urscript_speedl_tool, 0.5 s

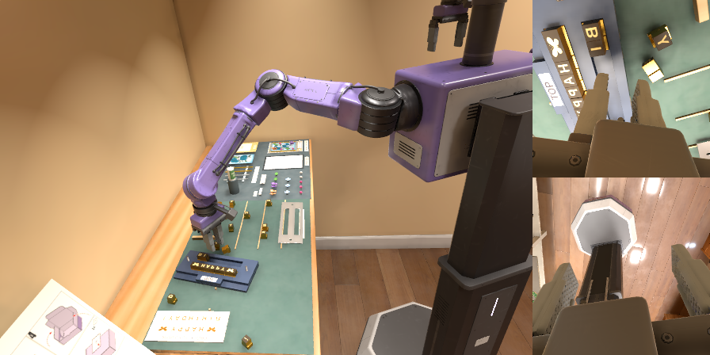R 580 230 1166, 0 100 0, 96 0 27, 94. L -230 647 750, 0 100 0, 62 0 79, 26. Base. Camera 729, -6 50 86, 99 11 0

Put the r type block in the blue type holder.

speedl(in_tool([0.000, 0.000, 0.000, 0.00, 0.00, 0.00]), a=5) # right
rq_move(0) # right
speedl(in_tool([0.004, 0.032, -0.001, 0.00, 0.00, 1.75]), a=5) # left
rq_move(184) # left
set_base([0.000, 0.000, 0.000])
